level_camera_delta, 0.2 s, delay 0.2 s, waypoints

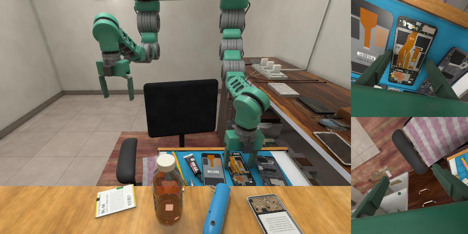R -235 282 680, 0 100 0, 97 0 -25, 104. L 214 471 474, 0 100 0, 100 0 4, 78. Base. Camera 1243, -1 49 87, 100 2 0

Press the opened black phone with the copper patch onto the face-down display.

R500500500 L501503500500500500484 B500500500
